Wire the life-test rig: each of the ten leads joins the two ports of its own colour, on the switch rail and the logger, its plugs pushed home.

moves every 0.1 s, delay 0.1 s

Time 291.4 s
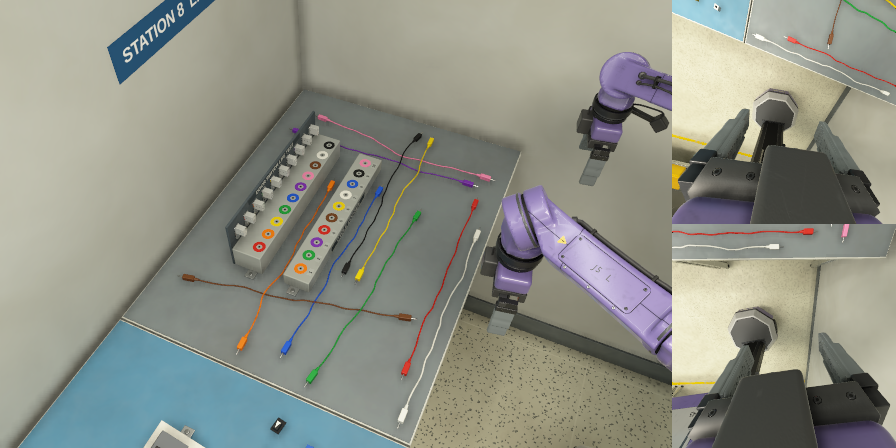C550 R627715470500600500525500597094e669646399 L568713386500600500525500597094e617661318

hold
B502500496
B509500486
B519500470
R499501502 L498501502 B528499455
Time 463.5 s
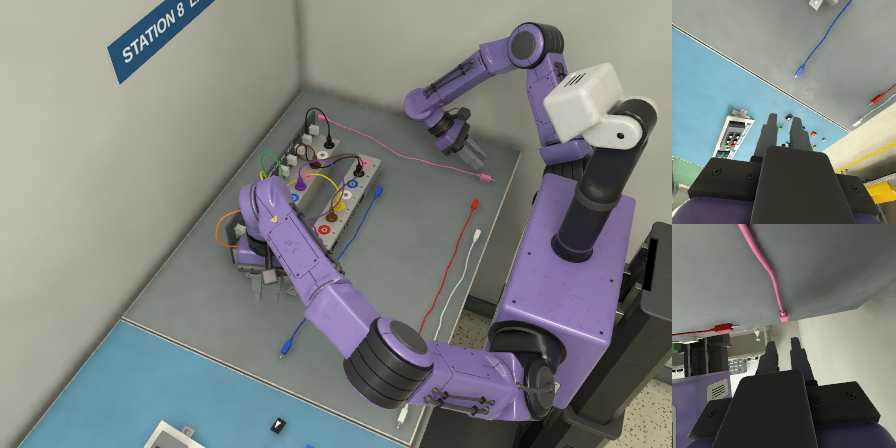C550 R595774533574557465543499590021e604681524 L469733402492598484600507493021e517674339

R510524499500504501500
R510525499500504501500e506516511
R509521498
R506515499
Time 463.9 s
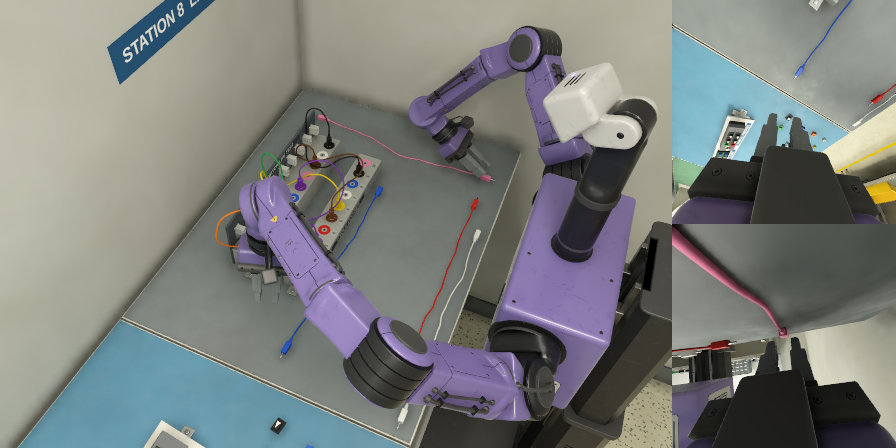C550 R598782532572558462547500588021e605685527 L469733402492598484600507493021e517674339

R504509499500500500500
hold
hold
R500501500
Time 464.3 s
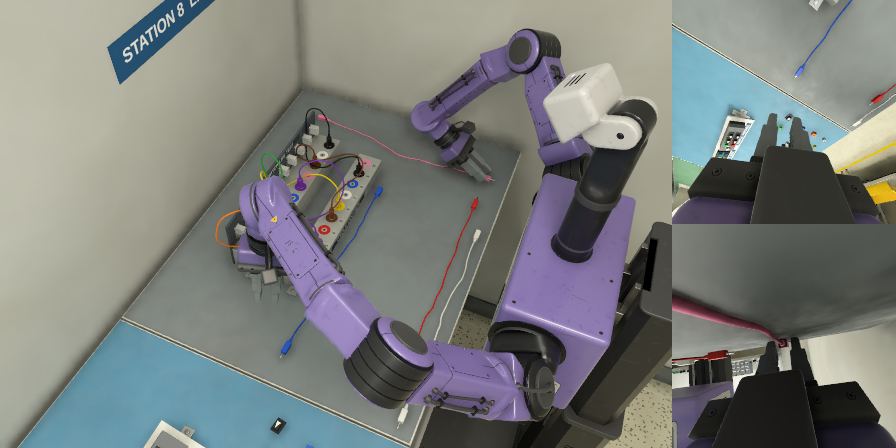C550 R599785532572557462547500588021e606687528 L469733402492598484600507493021e517674339

R500501500500500500479
hold
hold
hold
hold
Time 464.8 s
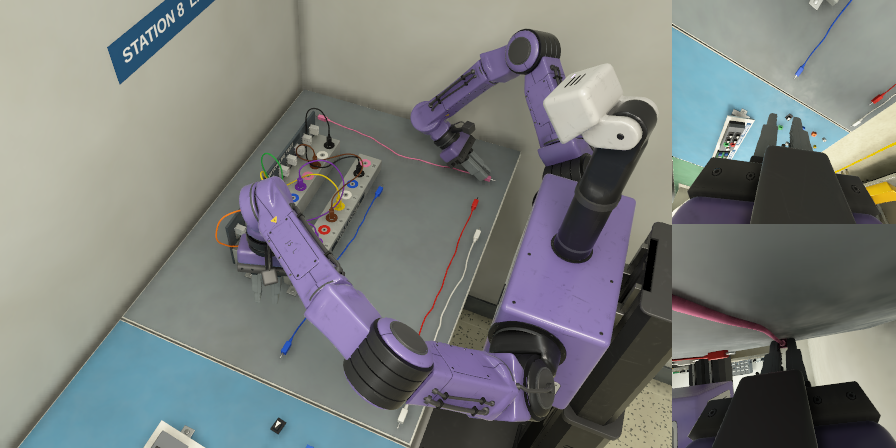C550 R599785532572557462547500588011e605687528 L469733402492598484600507493021e517674339

hold
R499496501500499501500
R496490501500497502500
R490478502501494505500
R484467501501491507500e510477488
R476458501501487510500e514472485
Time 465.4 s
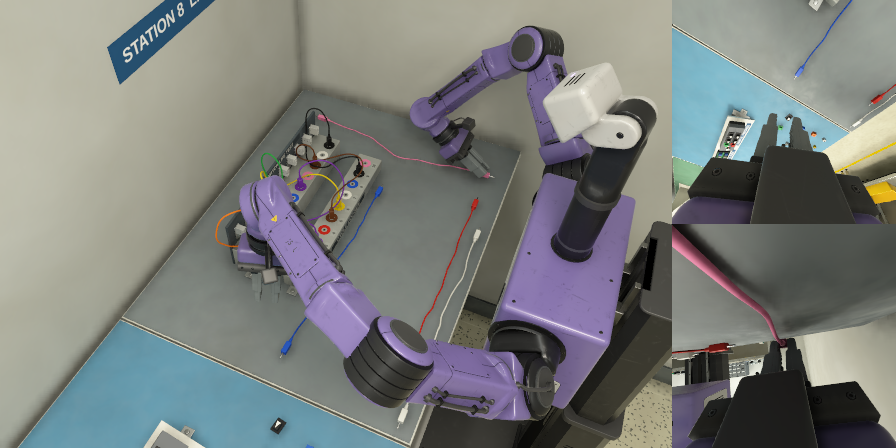C550 R597780533572560465543501590011e606685527 L469733402492598484600507493021e517674339

R471454501501485512500e515472483
R465454500500483514500e514474483
R461456499500483515500e512479484
R456459498499483516500e508484487
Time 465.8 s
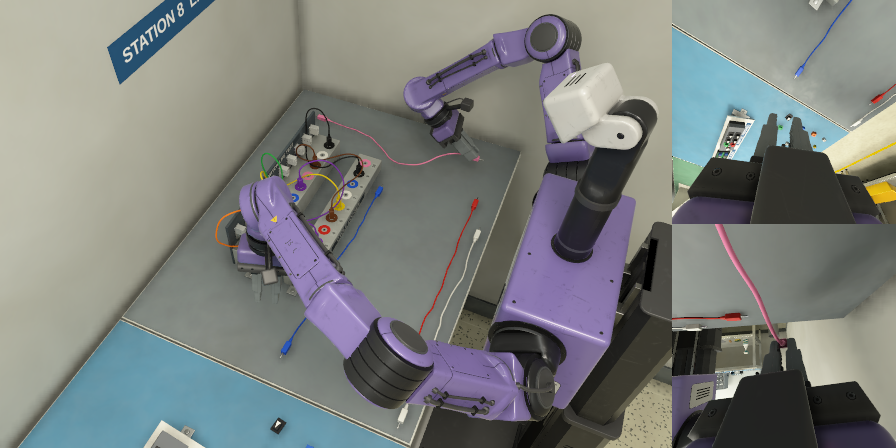C550 R585763533566572480523506597011e612674520 L469732402492598484600507493021e517674339

R453462497499484516500e505489490
R450465496498485517500
R448468495497485518500
R445471495497487519500
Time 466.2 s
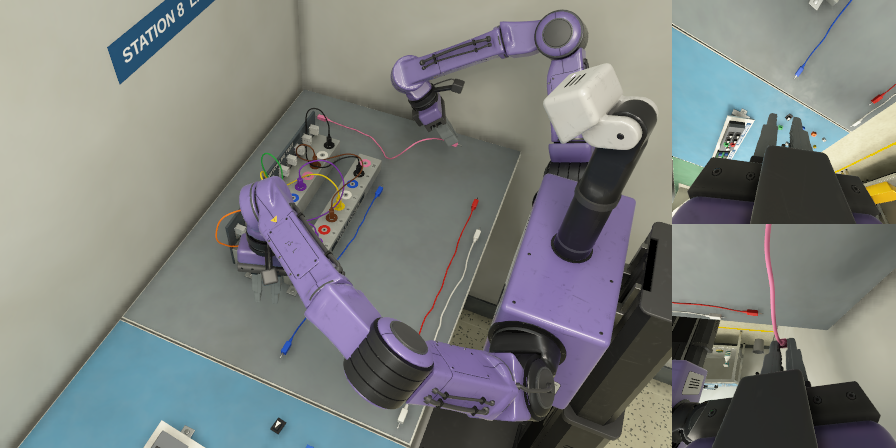C550 R569751531553584490503510599011e613670517 L469733402492598484600507493021e517674339

R442474494496488520500
R440477494496490521500e491505504
R439480493496492522500e490508506
R439484494496494522500e489510507
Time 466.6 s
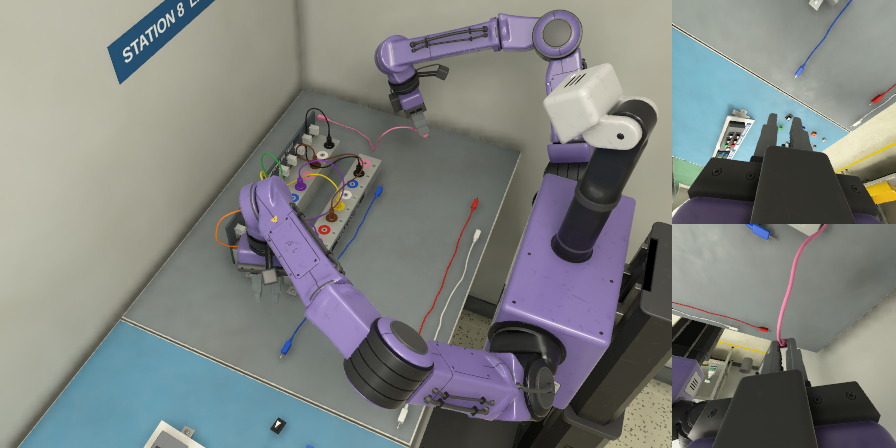C550 R548742529533594492487514598011e610671517 L469732402492598484600507493021e517674339

R439488493496496523500
R439491493496498524500
R439494493497500524500
R440497493498502524500
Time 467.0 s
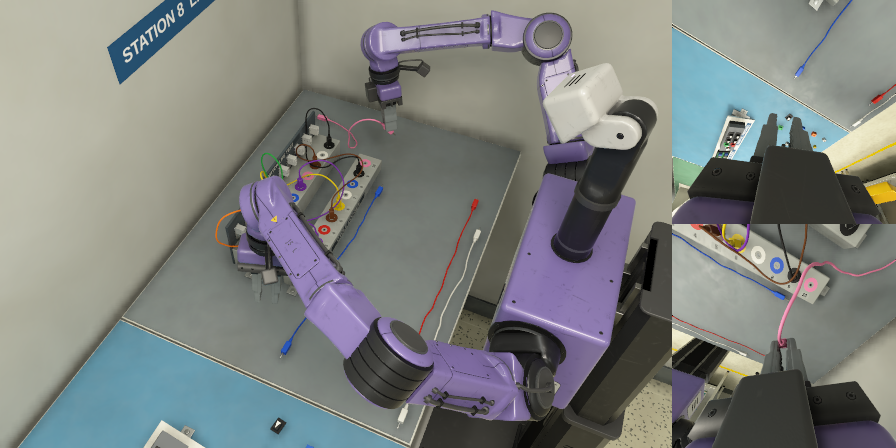C550 R530738527511599488480514597011e607673518 L469733402492598484600507493021e517674339

R442501494498503524500
R444505494499504524500
R446508494499505524500e495512508
R449512493501506524500
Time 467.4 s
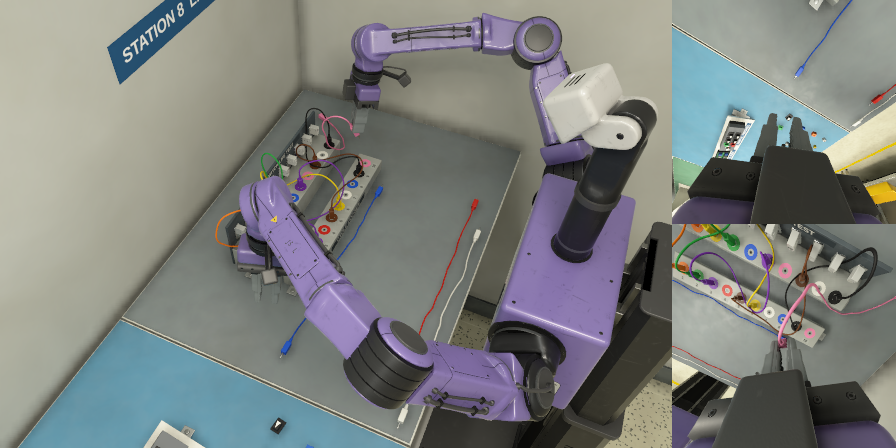C550 R510739525484598486479510597011e602676520 L469733402492598484600507493021e517674339

R451516493501507524500
R455523492502508523500
R458528493502508521500
R466534494502506518500
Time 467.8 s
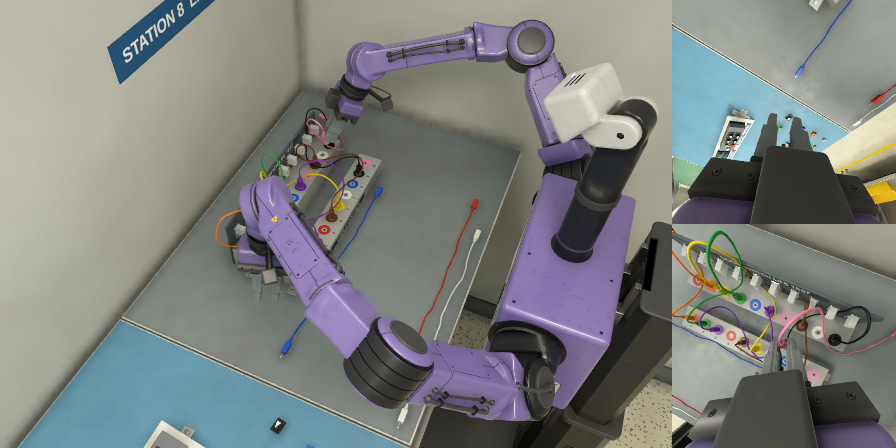C550 R494744522457590490485504599011e600679521 L469732402492598484600507493021e517674339

R473535495502505514500
R482531497501503509500
R490524498
R496514500500501502500
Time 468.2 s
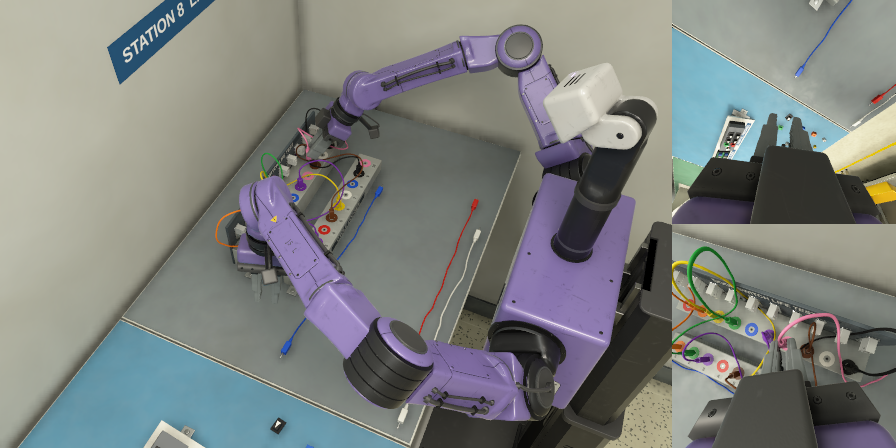C550 R484755520444582494490500599011e595682521 L469733402492598484600507493021e517674339

hold
hold
hold
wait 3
R500506500
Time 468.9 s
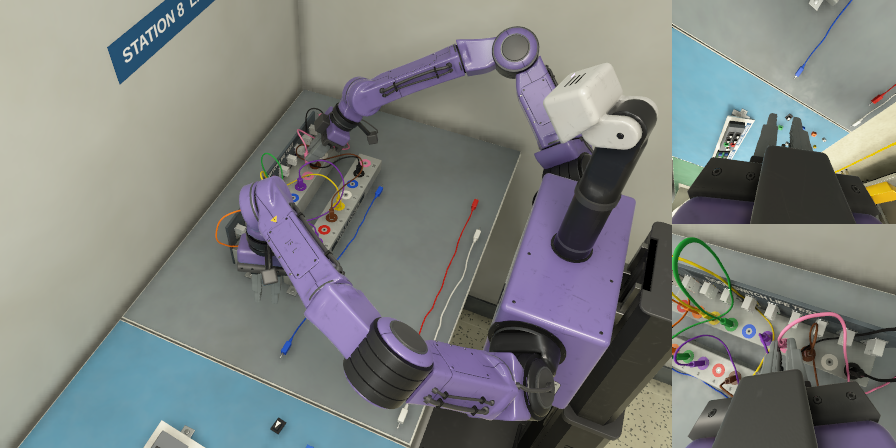C550 R484757520443582495490500600011e594683521 L469733402492598484600507493021e517674339

R501511500
R501519500
R500522500
R500522500e494509502
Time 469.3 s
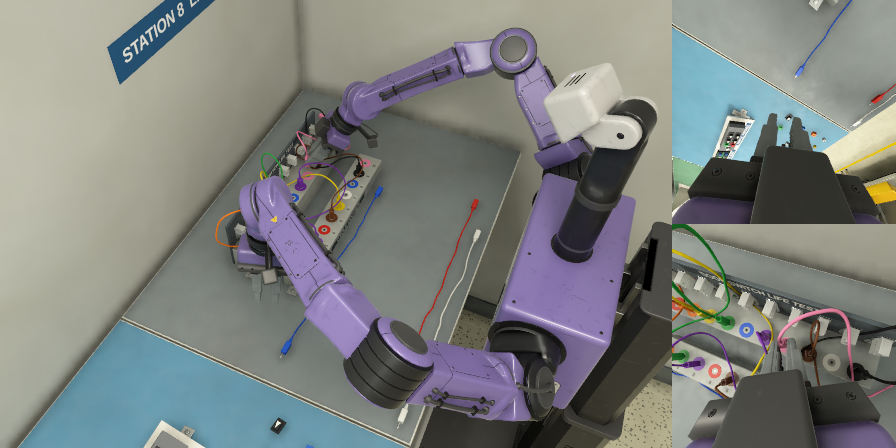C550 R484762520443582494491500600011e592684521 L469733402492598484600507493021e517674339

R500519500e495508502
R501517500e495507502
R501517500e495506501
R501518500e494506501
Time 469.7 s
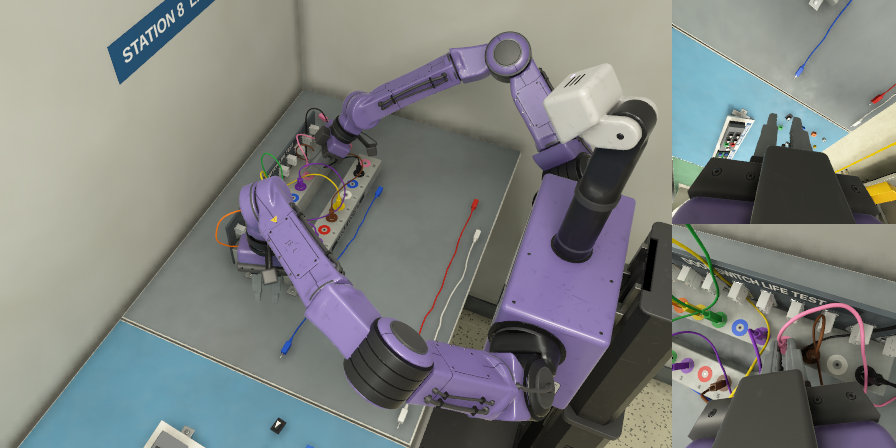C550 R484768520442581495491500600011e591686522 L469732402492598484600507493021e517674339

R500519500e494506500
R500519500e494506500
R500515500500500497500e495505500
R501510500
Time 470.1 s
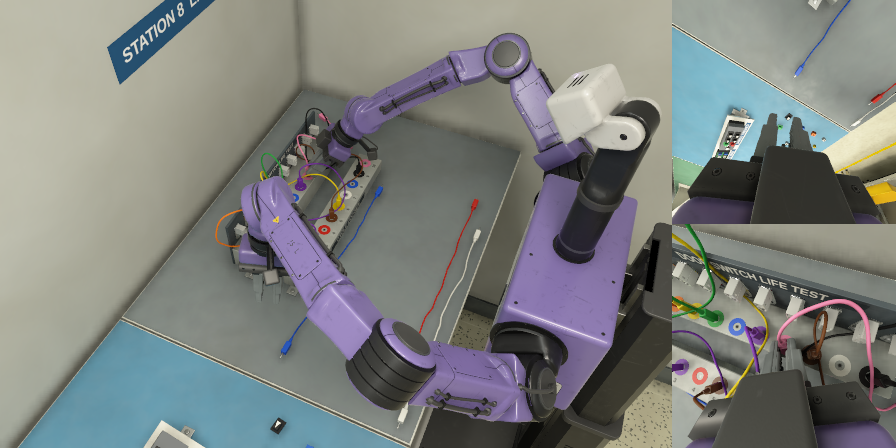C550 R484769520440580495491499600011e591687522 L469732402492598484600507493021e517674339

R501506500
R501502500
R500499500
R500498500
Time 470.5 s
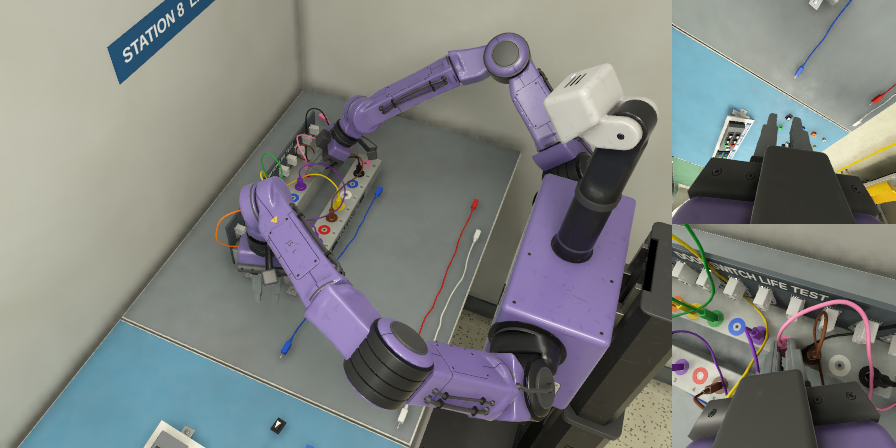C550 R484769520441581495491500600011e591687522 L469733402492598484600507493021e517674339

hold
R501498499
hold
hold
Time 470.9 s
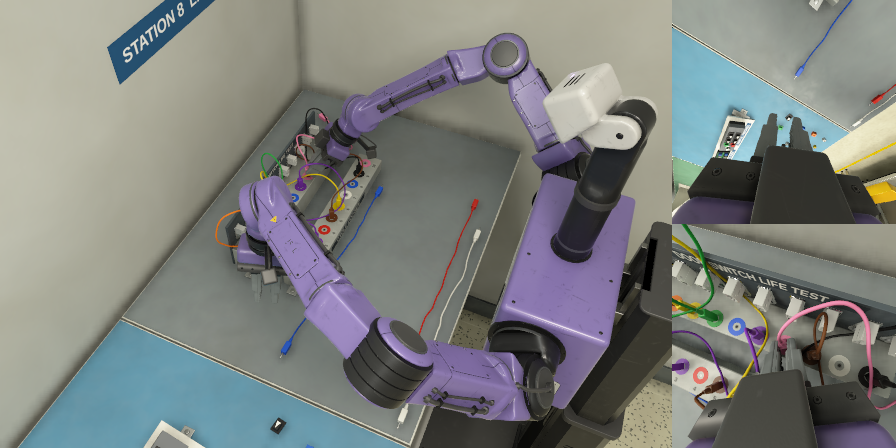C550 R484769520443582495491500600011e590687522 L469733402492598484600507493021e517674339

R501498499500500500510
hold
hold
hold
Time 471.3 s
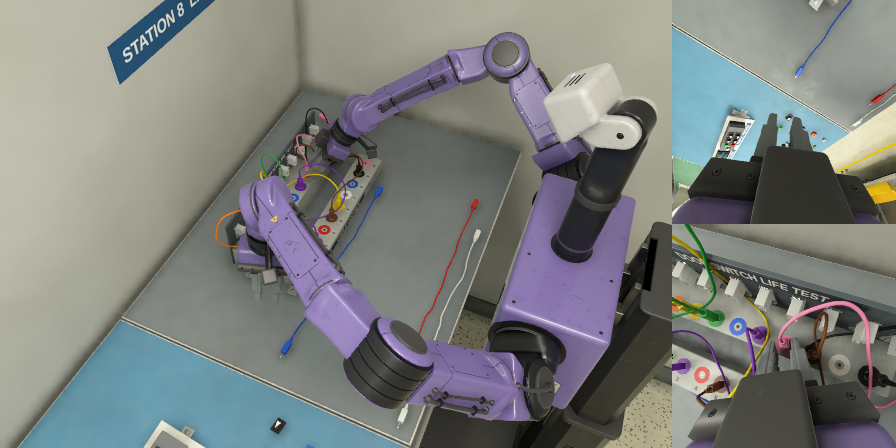C550 R484768520443582495491500600021e591686522 L469732402492598484600507493021e517674339

hold
hold
hold
R501494501
R501487501501499499500
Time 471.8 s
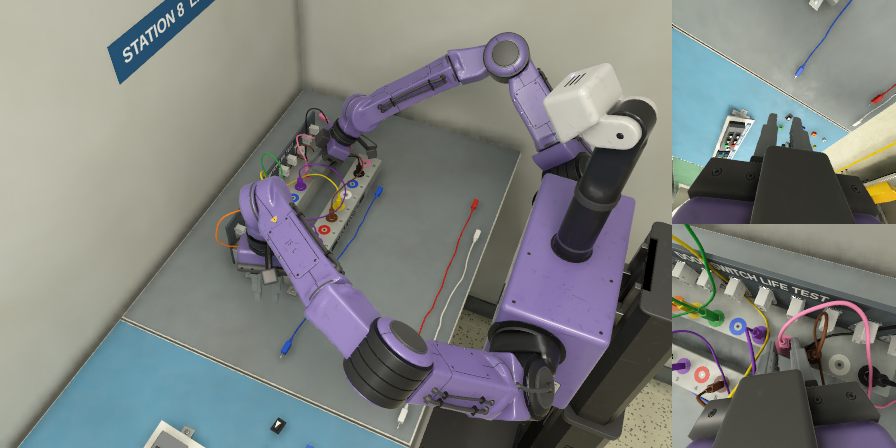C550 R484769520443582495491500600021e591686522 L469733402492598484600507493021e517674339

R501475503502498499500
R502466504504496498500
R503460506508492497500
R505458507511489495500
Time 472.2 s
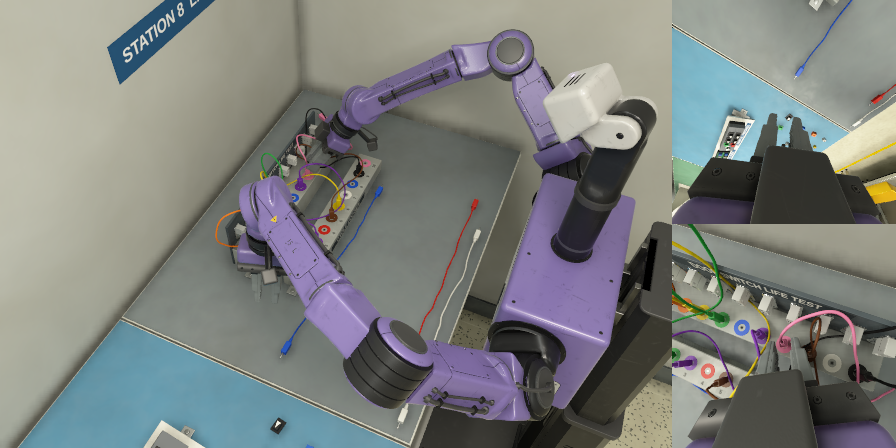C550 R484762521444583496489498599021e593684522 L469733402492598484600507493021e517674339

R506461510514486494500
R506464512516485493500
R507467515517485493500
R508469517517485493500
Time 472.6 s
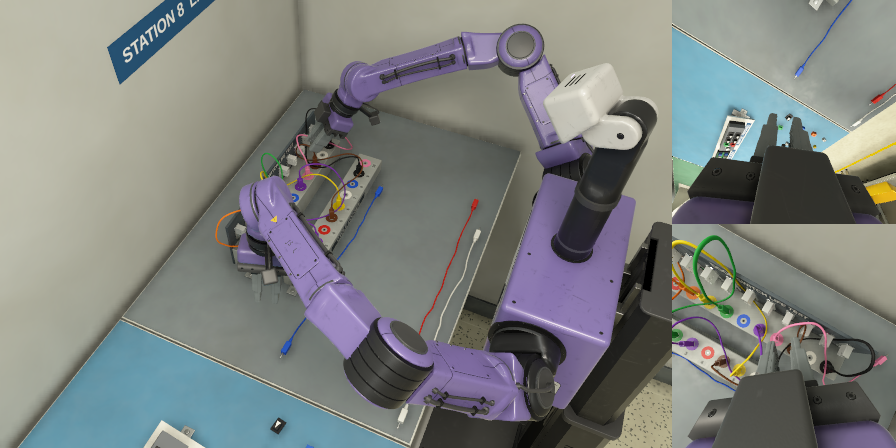C550 R486748524449586500474484595021e595680520 L469733402492598484600507493021e517674339

R510471521517484493500e505496499
R512474523516484493500
R512477526516484493500
R513480528516485493500
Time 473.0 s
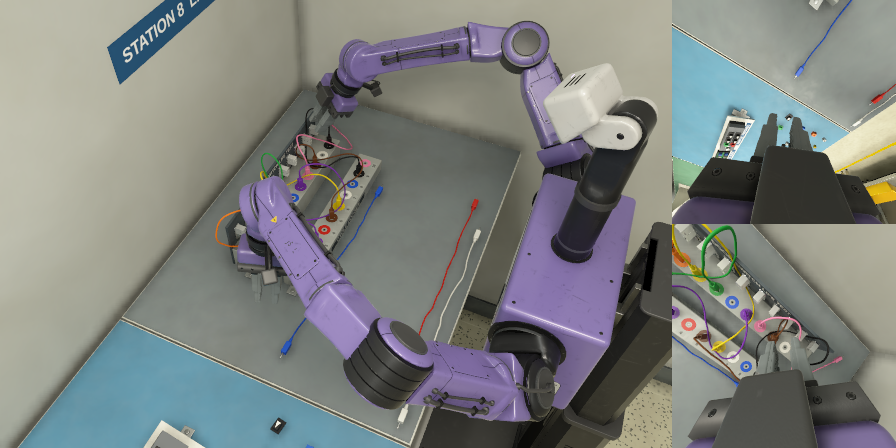C550 R489738530456589509455469583021e597678519 L469733402492598484600507493021e517674339

R513483529517484493500
R513486530517484493500
R513491532517484493500
R513495533517485493500
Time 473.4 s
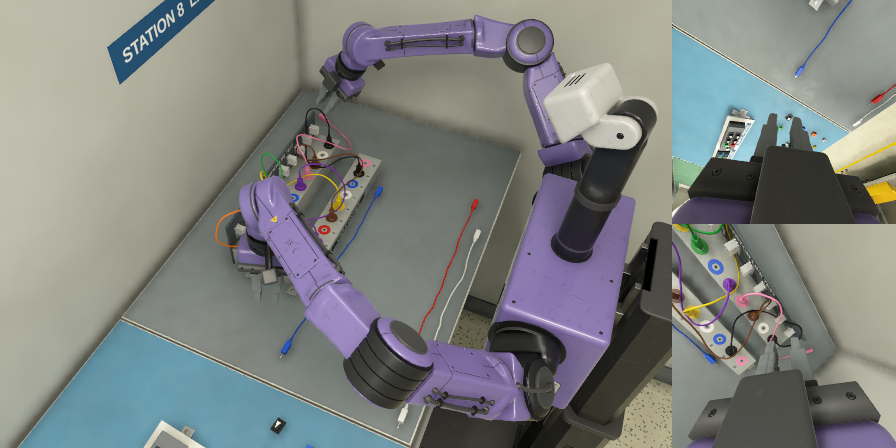C550 R494732540460590518437459566021e599678519 L469733402492598484600507493021e517674339

R512499535517485493500
R512503535517485493500e507508509
R511506534517484493500
R510510534517484494500
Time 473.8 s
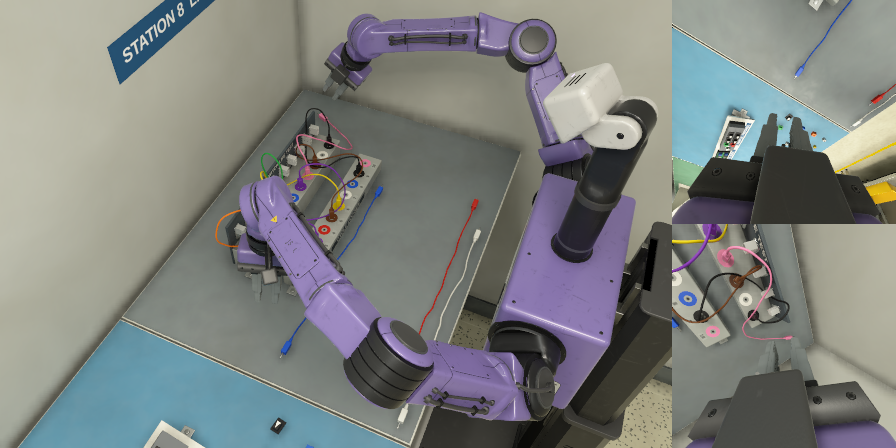C550 R498731552463588529423453544021e601679521 L469732402492598484600507493021e517674339

R508513533516484494500
R507516532516485493500
R505519530517485493500
R503521529517485493500
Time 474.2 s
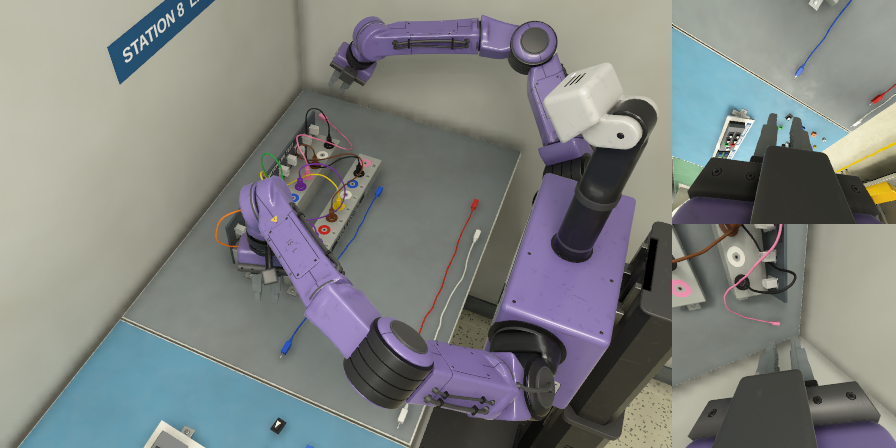C550 R501735564463584539414454519021e603682525 L469732402492598484600507493021e517674339

R502524527517484494500
R501525527517484494500
R500527525517484493500
R498528523517484493500e497515507
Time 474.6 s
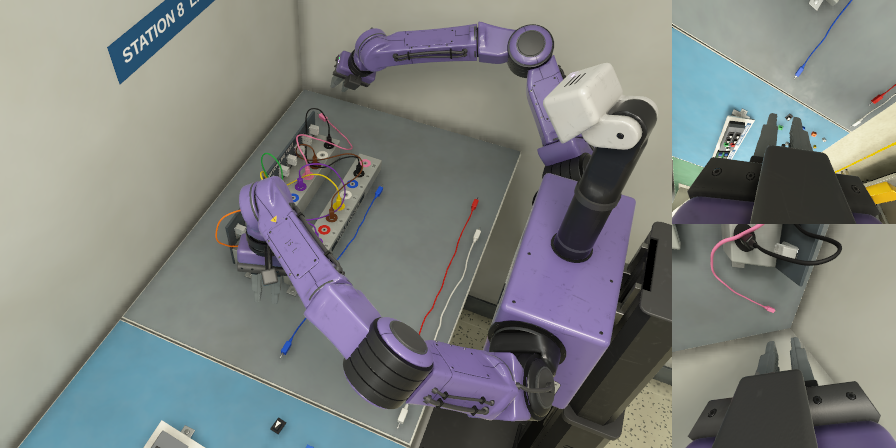C550 R502743573462579549409459493021e603686527 L469733402492598484600507493021e517674339

R496529521517484493500e496515506
R495530519517484494500e495516506
R494531518516484494500e492514504
R494532517516485494500e491514503
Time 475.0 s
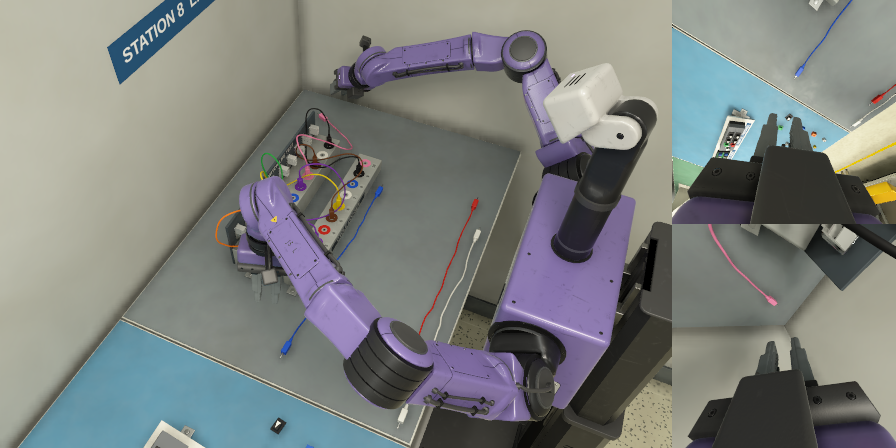C550 R500752581458571556410471469021e602691529 L469733402492598484600507493021e517674339

R492532515517485493500e488516503
R491532514517485493500e487516502
R490531512515485494500
R491529510513487495500
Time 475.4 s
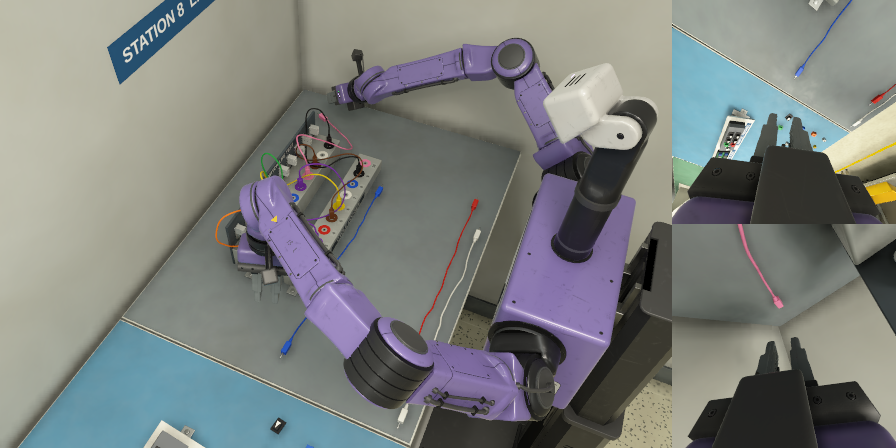C550 R498764587453563561415487448021e598696530 L469732402492598484600507493021e517674339

R493523507510490496500
R495516504507493498500
R497508502
hold
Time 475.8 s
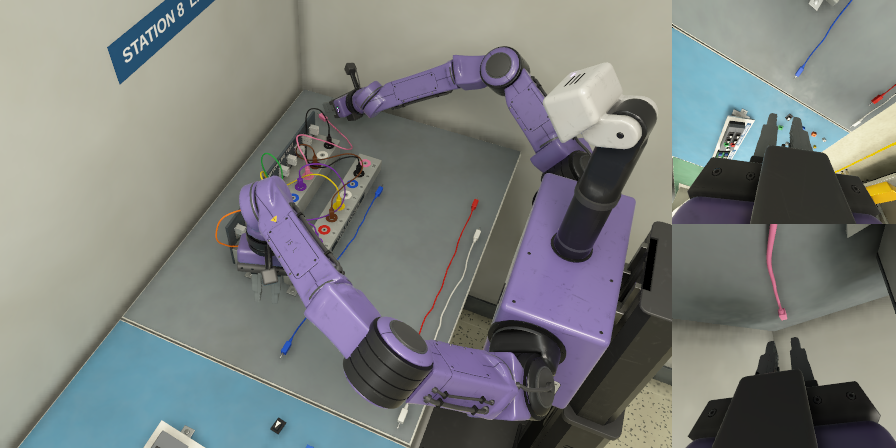C550 R495772590448558562423499437021e594701530 L469733402492598484600507493021e517674339

hold
hold
R498504502
R496510504501501499500
R493518507
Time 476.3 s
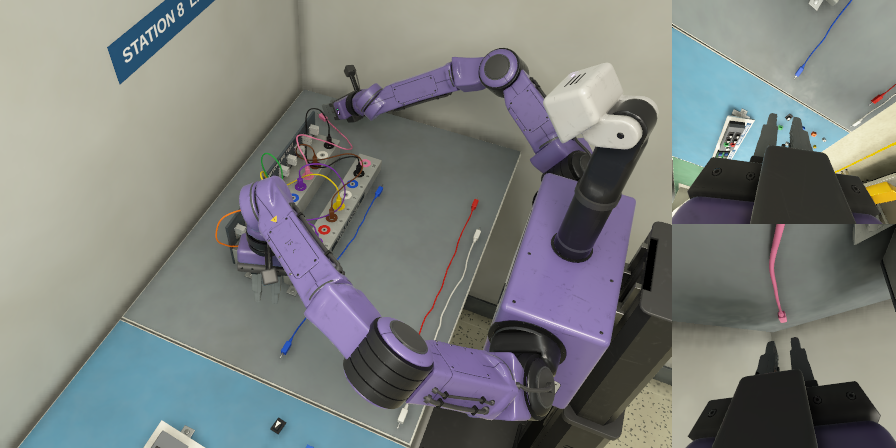C550 R495773590447557562424499436021e593702530 L469732402492598484600507493021e517674339

R491524508
R491524508500501500500
R492521507
R494514504
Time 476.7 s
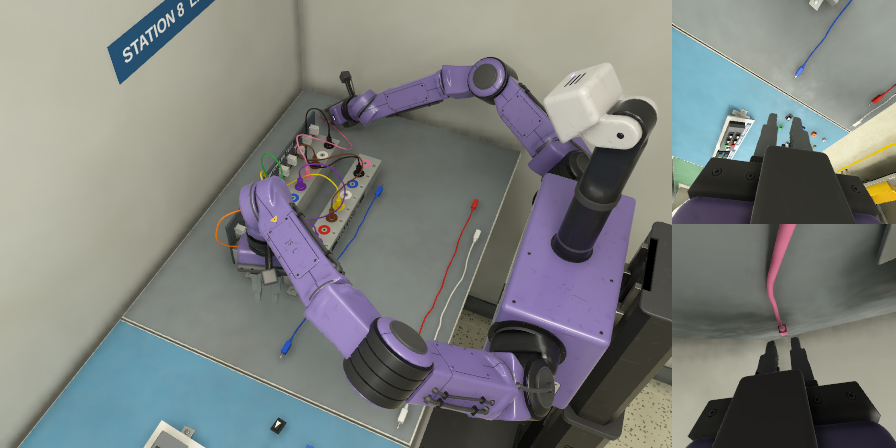C550 R492781593448557563423500436021e587707528 L469733402492598484600507493021e517674339

R497509503
R499504501
hold
R500501500
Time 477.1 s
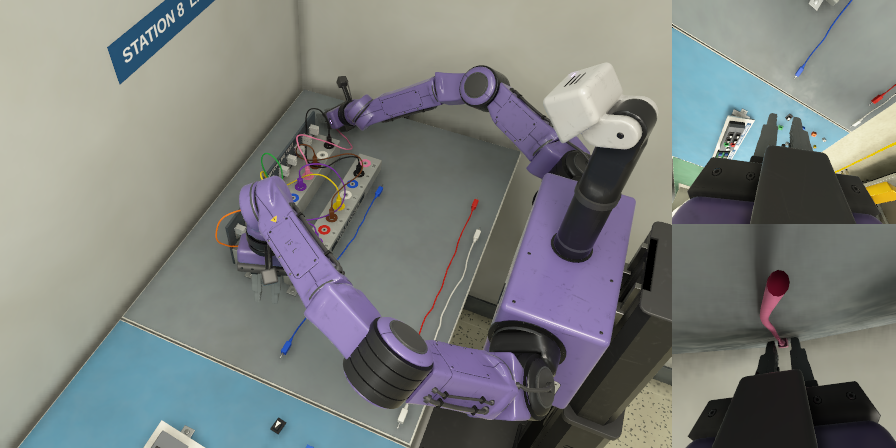C550 R490785594448557563423500437021e584711527 L469733402492598484600507493021e517674339

R500501500500500500479
hold
hold
hold
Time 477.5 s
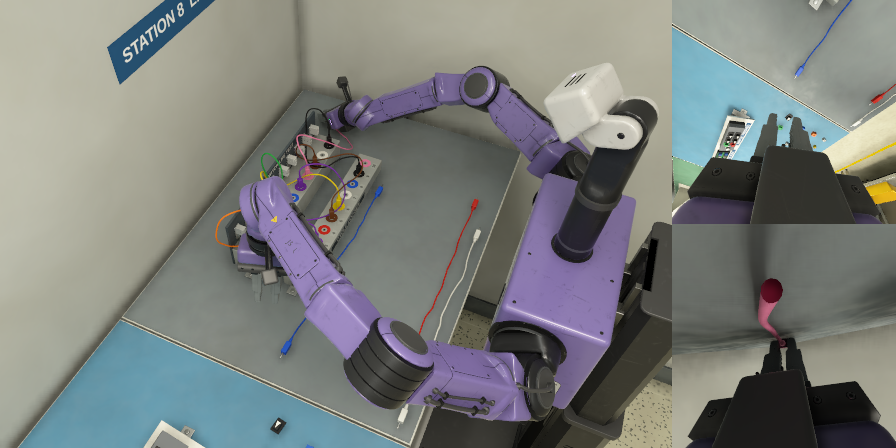C550 R490785594448557564423500437011e584711527 L469733402492598484600507493021e517674339

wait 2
R500496499499501499500
R500490497497502499500
R500479493494504499500e505484499
R500470489491506500500e508481500
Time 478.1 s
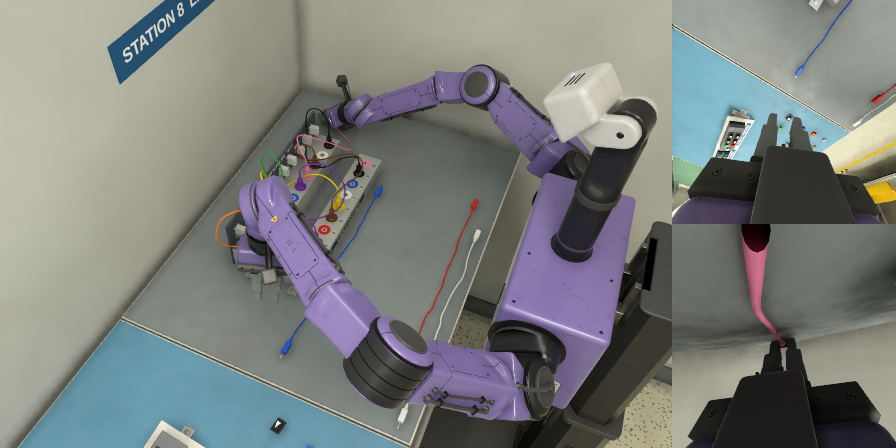C550 R490783593449559563422500438011e584710527 L469733402492598484600507493021e517674339

R500462485487508500500e509479500
R500458483483510500500e509479499
R500457481481511499500e507481498
R501457480480511499500e505484498
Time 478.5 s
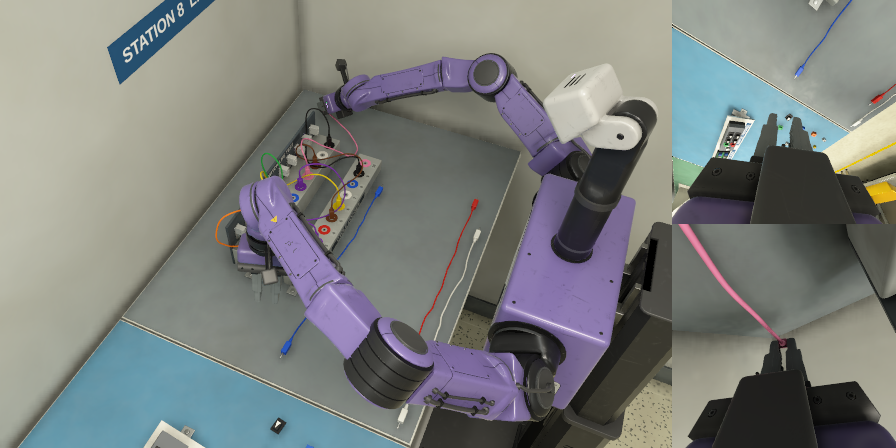C550 R490770588455568558416490447011e587703527 L469732402492598484600507493021e517674339

R503458479480511499500e504485497
R505458478480512499500e502486496
R506459477480512499500e501488496
R507461476480512498500
